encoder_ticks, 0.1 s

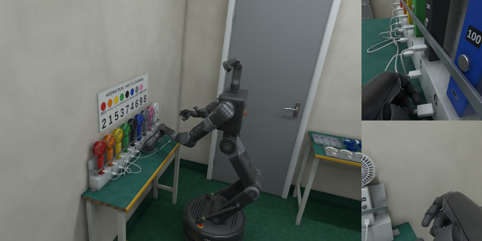R joints 41 66 -82 129 -25 -71 145, 445 -250 160, 67 33 -67, 67 -66 34, 9, tips 17 30 106, 18 64 108, 6 43 74, -10 40 66, -21 39 59. L joints 40 2 -46 56 -21 -86 143, 608 161 22, 59 2 -80, 3 -100 0, 12, tips 17 -27 106, 17 -66 108, 7 -44 74, -10 -41 66, -21 -39 59. Torso joints 353. Base. Camera -188 1802 1023, 27 -88 -38, -95 -32 7
2514,2796,1115,3512,1768,1235,3702,9,17,30,106,18,64,108,6,43,74,-10,40,66,-21,39,59,2506,2072,1522,2688,1804,1065,3678,12,17,-27,106,17,-66,108,7,-44,74,-10,-41,66,-21,-39,59,353,0,0,2048

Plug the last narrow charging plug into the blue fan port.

2514,2796,1115,3513,1768,1234,3702,9,18,30,106,17,64,108,6,43,74,-10,41,66,-21,39,58,2486,2097,1511,2728,1793,1096,3682,8,17,-32,106,17,-61,108,7,-43,74,-10,-41,67,-22,-39,59,353,0,0,2048
